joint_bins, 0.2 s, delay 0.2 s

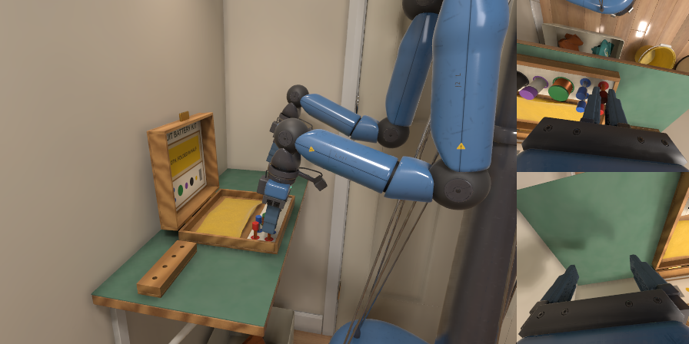R joints 6 0 113 4 -94 -10, 499 -244 112, 34 3 -94, -9 100 0, 94. L joints -8 -15 120 -3 -95 13, 381 182 61, 20 2 -98, -9 100 0, 14. Torso joints 706. Base. Camera 174 861 430, 31 -90 -31, -94 -33 1

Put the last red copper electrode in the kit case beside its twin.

128 128 128 128 128 128 254 128 128 128 128 128 128 80 128 128 128 128
